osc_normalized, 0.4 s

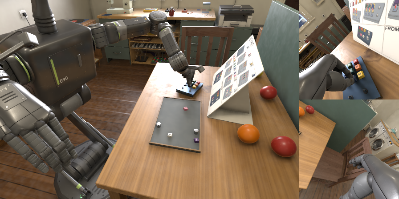R 410 -294 289, 0 0 -100, 100 0 0, 96, tips 15 -12 123, 21 106 124, 4 106 125, -13 107 122, -28 104 102. L 466 429 48, 2 14 -99, -6 -99 -14, 0, tips 15 -44 125, 17 -55 126, 7 -43 68, -10 -41 61, -21 -40 55. Camera 704 -387 560, -42 68 -60, 87 50 -4

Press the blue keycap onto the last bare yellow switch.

[-0.004, -0.002, 0.001, 0.000, 0.000, 0.000, -1.00, 0.000, 0.000, 0.000, 0.000, 0.000, 0.000, 0.000, 0.000, 0.000, 0.000, 0.000, 0.000, 0.000, 0.000, 0.000, -0.011, 0.006, -0.017, 0.000, 0.000, 0.000, 1.00, 0.000, 0.000, 0.000, 0.000, 0.000, 0.000, 0.000, 0.000, 0.000, 0.000, 0.000, 0.000, 0.000, 0.000, 0.000]
